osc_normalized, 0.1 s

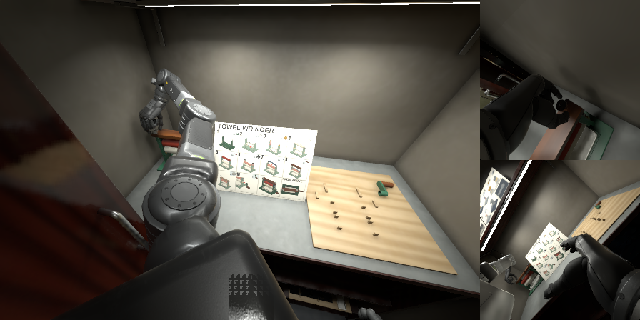R 197 -21 182, -28 96 6, 96 27 3, 96, tips 15 -12 123, 21 106 124, 4 106 125, -13 107 122, -28 104 102. L -30 825 211, -6 5 -100, 94 33 -4, 19, tips 15 -23 124, 15 -71 126, 6 -43 74, -10 -40 66, -21 -39 60. Base. Head 63 41. Camera 26 79 589, 34 67 -66, 89 -45 0

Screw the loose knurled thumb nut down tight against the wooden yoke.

[0.000, 0.000, 0.000, 0.000, 0.000, 0.000, -1.00, 0.000, 0.000, 0.000, 0.000, 0.000, 0.000, 0.000, 0.000, 0.000, 0.000, 0.000, 0.000, 0.000, 0.000, 0.000, 0.000, 0.000, 0.000, 0.000, 0.000, 0.000, 0.68, 0.001, -0.019, 0.000, 0.001, 0.037, -0.006, 0.000, 0.000, 0.000, 0.000, 0.000, 0.000, 0.000, 0.000, 0.000, 0.000, 0.000, 0.000, 0.000, 0.000]
